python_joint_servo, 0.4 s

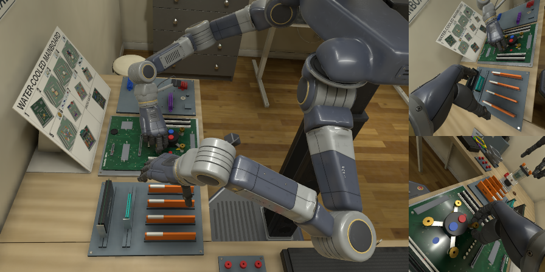R joints 16 57 -78 67 89 -72 -69, 451 36 42, 0 -1 -100, -34 94 -1, 15, tips 12 32 123, 25 61 126, 5 64 125, -10 43 56, -22 42 51. L joints 86 62 -73 108 86 -81 -30, 412 309 192, 0 0 -100, -71 70 0, 96, tips 15 12 123, 21 -106 124, 4 -106 125, -13 -107 122, -28 -104 102. Torso joints 608. Base. Camera 424 746 825, -12 -69 -72, -99 6 10
right.servo_j([0.284, 0.996, -1.358, 1.170, 1.553, -1.249, -1.196])
right.gripper.move(0.015)
right.move_thumb(0.012, 0.032, 0.123)
right.move_index(0.025, 0.061, 0.126)
right.move_middle(0.005, 0.064, 0.125)
right.move_ring(-0.010, 0.043, 0.056)
right.move_little(-0.022, 0.042, 0.051)
left.servo_j([1.508, 1.084, -1.266, 1.877, 1.496, -1.420, -0.529])
left.gripper.move(0.096)
left.move_thumb(0.015, 0.012, 0.123)
left.move_index(0.021, -0.106, 0.124)
left.move_middle(0.004, -0.106, 0.125)
left.move_ring(-0.013, -0.107, 0.122)
left.move_little(-0.028, -0.104, 0.102)
torso.move(0.608)
base.move(0.000, 0.000, 0.000)

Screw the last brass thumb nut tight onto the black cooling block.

right.servo_j([-0.093, 1.161, -1.329, 0.654, 1.706, -1.687, -2.040])
right.gripper.move(0.016)
right.move_thumb(0.012, 0.032, 0.124)
right.move_index(0.025, 0.061, 0.125)
right.move_middle(0.005, 0.063, 0.125)
right.move_ring(-0.010, 0.043, 0.055)
left.servo_j([1.511, 1.081, -1.268, 1.879, 1.495, -1.419, -0.531])
torso.move(0.609)
